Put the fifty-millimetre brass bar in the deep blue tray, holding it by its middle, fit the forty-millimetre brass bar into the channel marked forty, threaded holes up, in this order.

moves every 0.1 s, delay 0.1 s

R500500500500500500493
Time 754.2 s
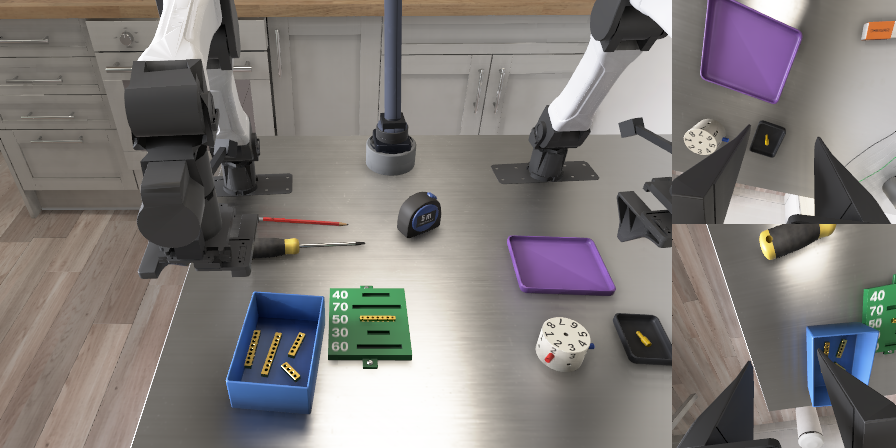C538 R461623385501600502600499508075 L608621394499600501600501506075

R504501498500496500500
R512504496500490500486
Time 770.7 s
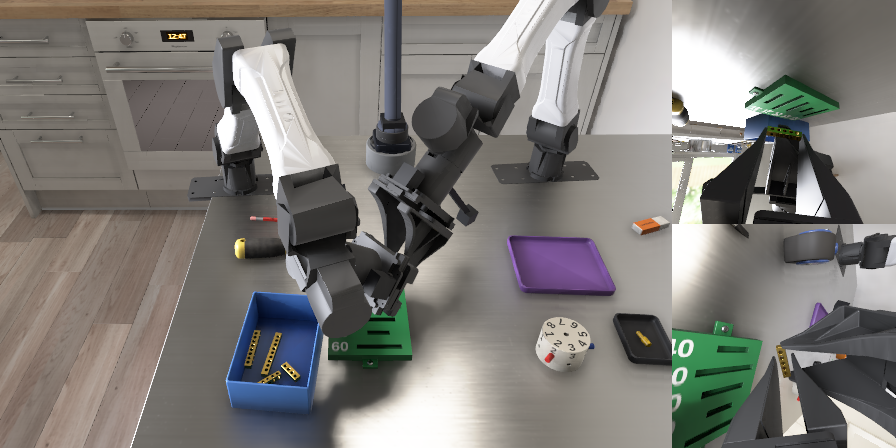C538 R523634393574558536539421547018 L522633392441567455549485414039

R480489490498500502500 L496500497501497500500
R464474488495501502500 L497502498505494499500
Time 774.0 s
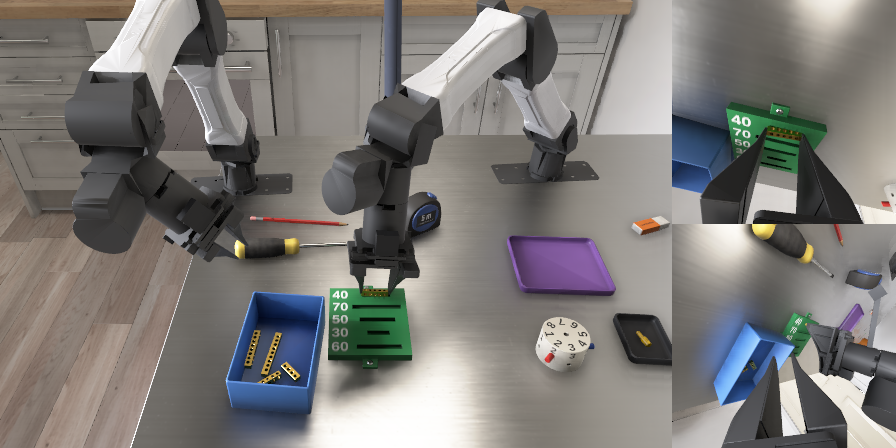C538 R470620387565576504554451569018 L516645392493595469600506496039

L513515507512497492500
L505513508512499493500
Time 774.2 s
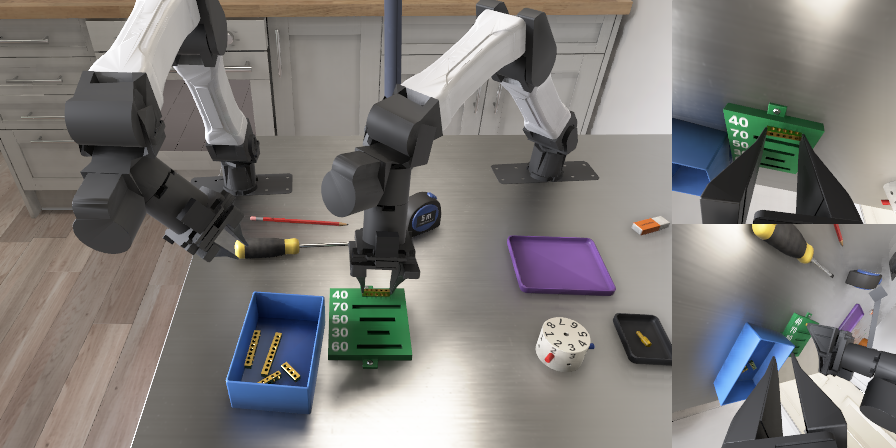C538 R470620387565576504554451569018 L516645392494595471600505495039

L498510508511502494500
L498509508508502496500
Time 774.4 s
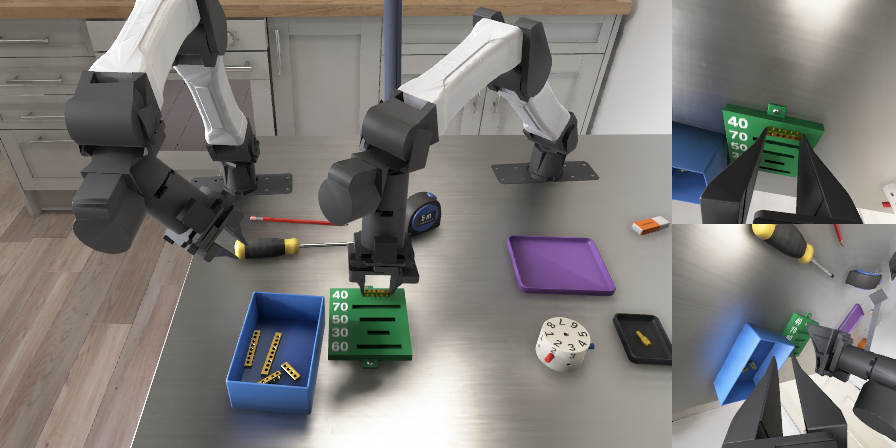C538 R470620387565576504554451569018 L516645392497597477600502496039

hold
hold
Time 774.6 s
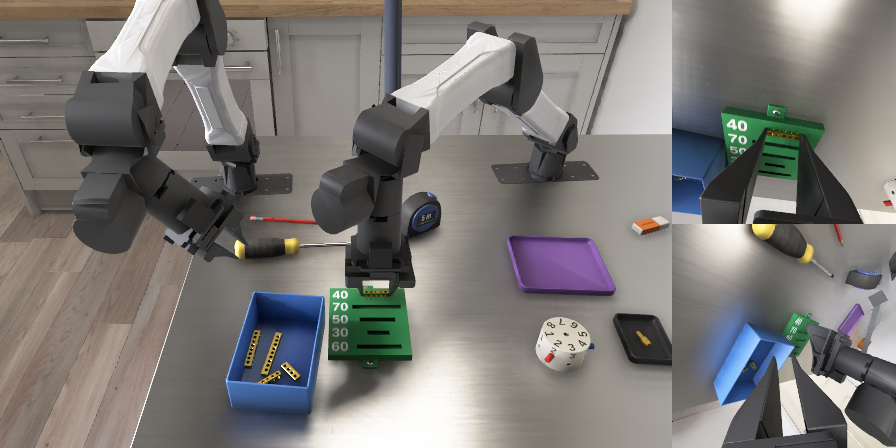C538 R470620387565576504554451569018 L515645392499598479600500494039

L500508507505501499515
L499508507
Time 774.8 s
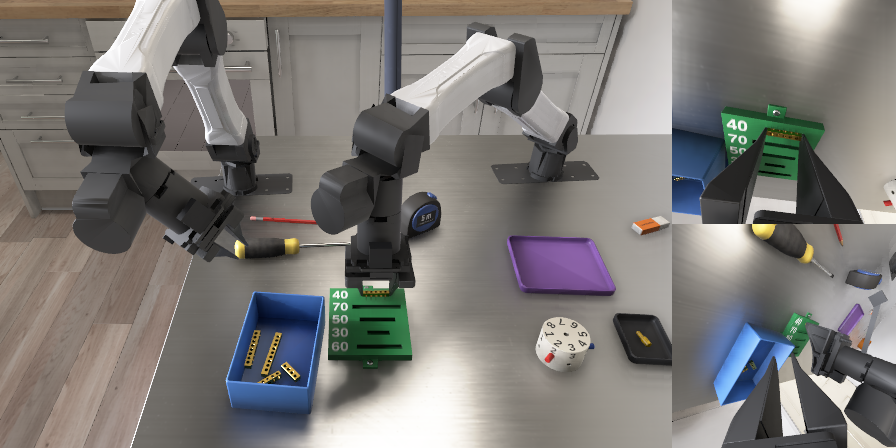C538 R470620387565576504554451569018 L515645392499598479600500495039

L499508507
hold
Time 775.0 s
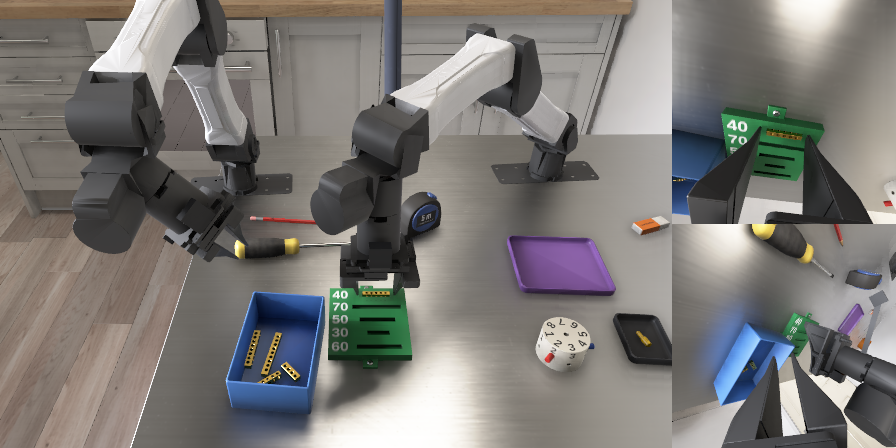C538 R470620387565576504554451569018 L515645393499598480600500494054

L499504504503501500500
L499498503501501501500
L499483503500501502500
L502463502499500503500
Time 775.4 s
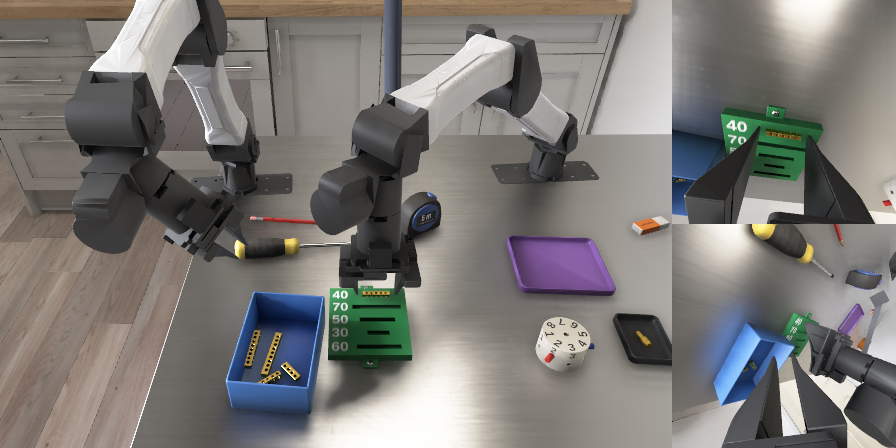C538 R470620387565576504554451569018 L515645393499598480600500494054

L507448509498501504500
L515444516
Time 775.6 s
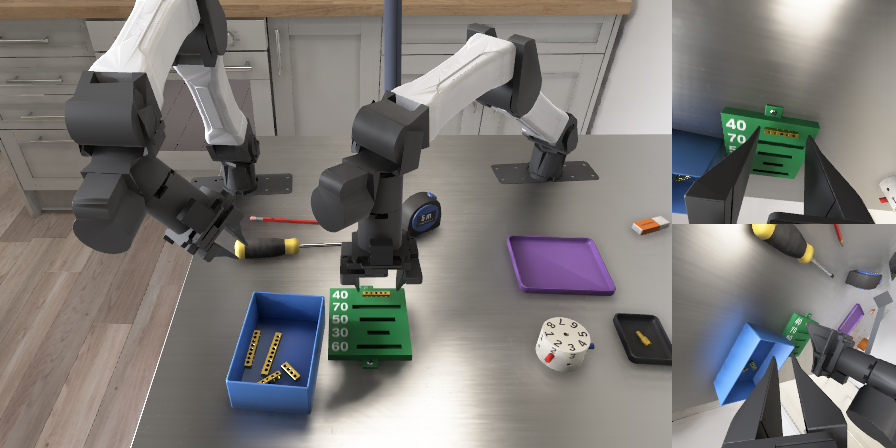C538 R470620387565576504554451569018 L517640393500598480600499495054

L520450521
L519464520
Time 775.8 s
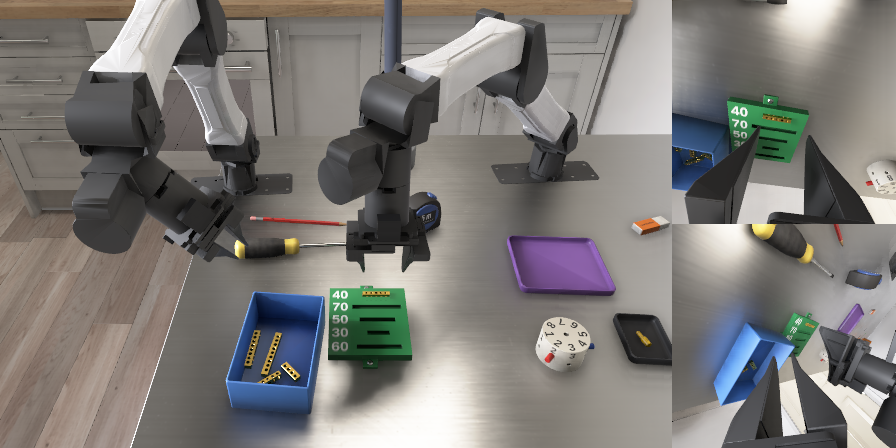C538 R470620387565576504554451569018 L519633395498598479600501494054

L513480515
L507492509
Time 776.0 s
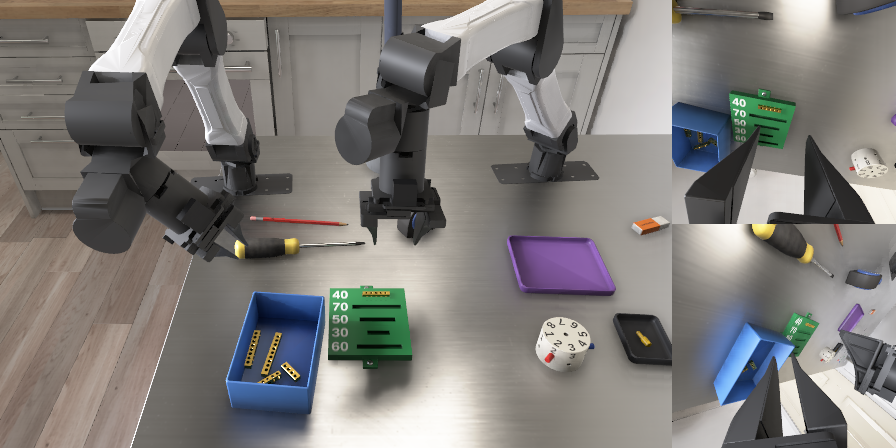C538 R470620387565576504554451569018 L523625399496597477600502494054

hold
hold
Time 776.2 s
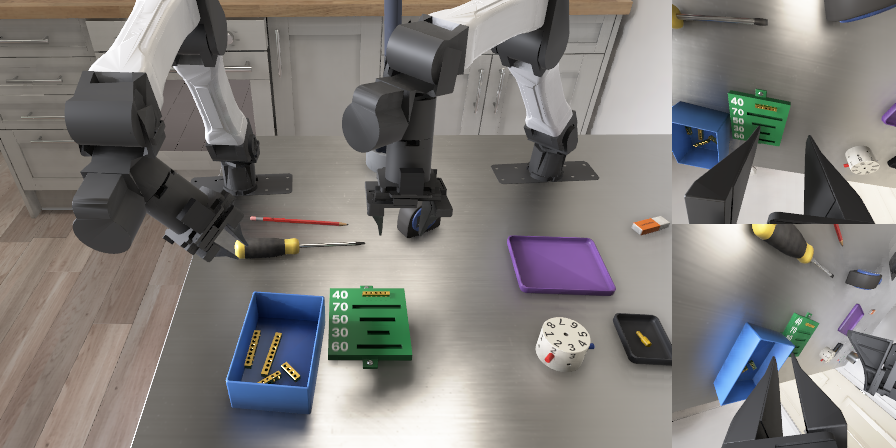C538 R470620387565576504554451569018 L524624400497597477600502494054

hold
hold
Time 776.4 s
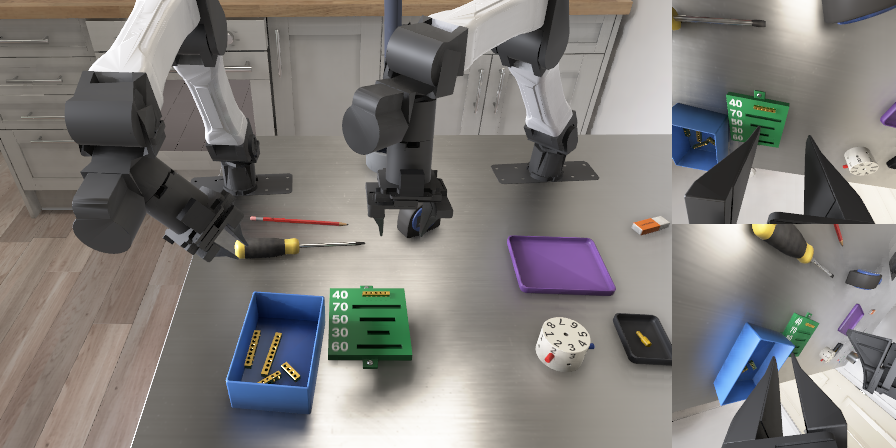C538 R470620387565576504554451569018 L524624401497597478600502494054

hold
hold
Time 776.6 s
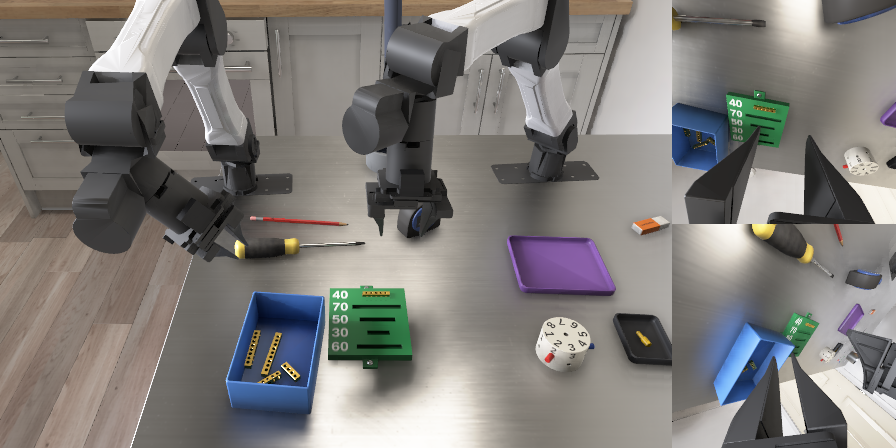C538 R470620387565576504554451569018 L524624401497597478600502494054

hold
hold
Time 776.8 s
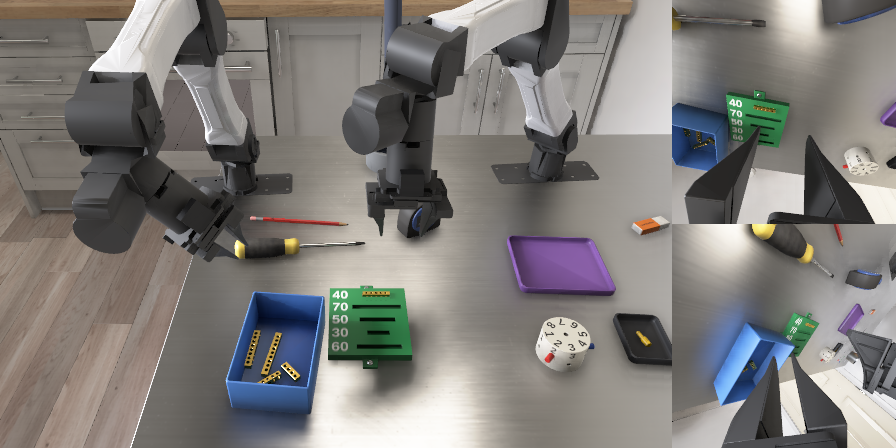C538 R470620387565576504554451569018 L524624401497597478600502494054

hold
hold
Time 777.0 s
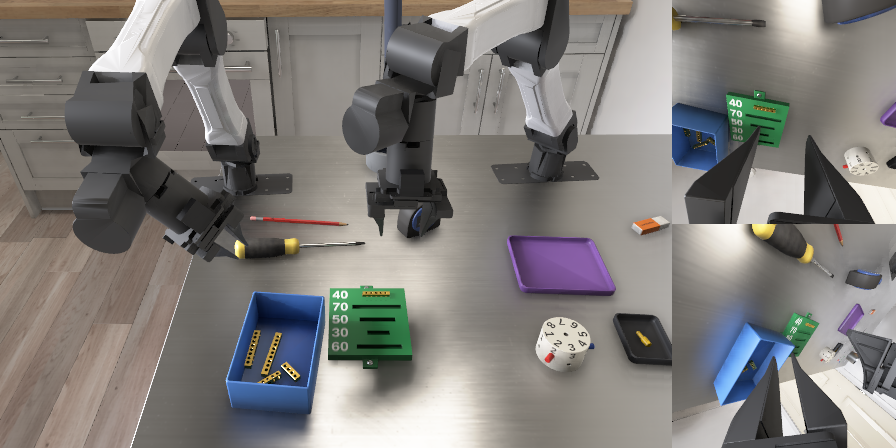C538 R470620387565576504554451569018 L524624401497597478600502494054

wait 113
R498498500
done
